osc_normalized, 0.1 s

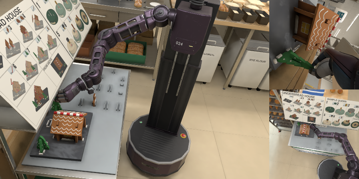R 600 -488 131, 28 -89 -37, 96 29 4, 0, tips 13 31 104, 13 47 105, 5 38 53, -9 35 47, -18 35 43. Base. Camera 1240 22 855, -75 -18 -63, -31 94 11

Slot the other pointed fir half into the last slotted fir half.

[0.000, -0.001, -0.037, 0.001, 0.000, -0.007, 1.00, 0.000, 0.000, 0.000, 0.000, 0.000, 0.000, 0.000, 0.000, 0.000, 0.000, 0.000, 0.000, 0.000, 0.000, 0.000, 0.000, 0.000, 0.000]
